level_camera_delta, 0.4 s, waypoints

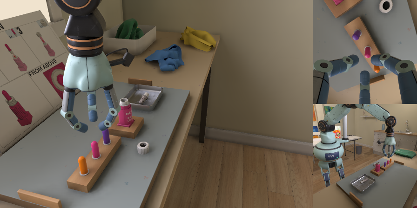R -133 289 434, -6 100 1, 22 3 -98, 25, tips 0 -20 146, 18 10 146, -18 10 146. Base. Camera 417, -1 50 87, 100 2 0

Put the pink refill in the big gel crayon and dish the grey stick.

R498511492498499493501i500500500m500500500
